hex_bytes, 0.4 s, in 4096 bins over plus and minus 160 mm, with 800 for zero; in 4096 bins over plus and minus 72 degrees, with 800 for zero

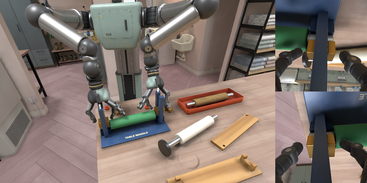R -185 443 510, 6 97 -23, 96 0 27, 60, tips 0 -40 145, 23 96 134, 0 38 146, -23 97 134. L 82 441 587, 12 84 -52, 97 1 24, 60, tips 0 40 144, 23 -97 134, 0 -38 146, -23 -97 134. Base. Camera 544, -3 52 86, 100 5 0

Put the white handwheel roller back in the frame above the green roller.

8008008008008008008458008008008008127F48008008008008127F76E97F763B8008008008488008008008007F88028008008008007F17F5800800800
